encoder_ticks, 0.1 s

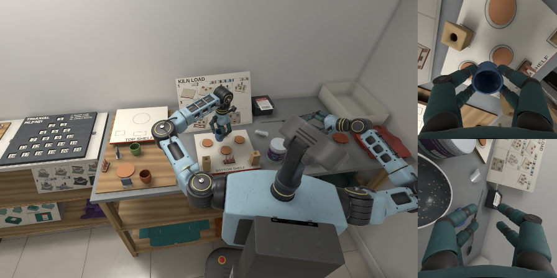R joints 51 73 -42 107 106 -47 -26, 563 -231 185, 57 65 -50, 33 37 87, 32, tips 18 -24 131, 19 24 131, -19 25 131, -19 -24 131. L joints 93 44 -82 92 -87 100 -87, 505 200 120, -2 0 -100, -71 -70 1, 31, tips 19 24 130, 19 -23 131, -19 -24 131, -19 24 131. Torso joints 636. Base. Camera -321 182 918, 70 6 -72, 11 -99 2
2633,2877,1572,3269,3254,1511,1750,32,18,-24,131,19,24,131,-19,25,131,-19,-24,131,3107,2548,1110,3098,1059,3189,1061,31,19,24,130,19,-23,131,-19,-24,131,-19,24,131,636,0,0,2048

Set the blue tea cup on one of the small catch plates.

2632,2878,1572,3269,3257,1512,1748,32,18,-24,131,19,24,131,-19,25,131,-19,-24,131,3103,2408,1101,2970,1033,3169,974,17,19,16,128,19,-10,127,-19,-10,127,-19,11,126,636,0,0,2048
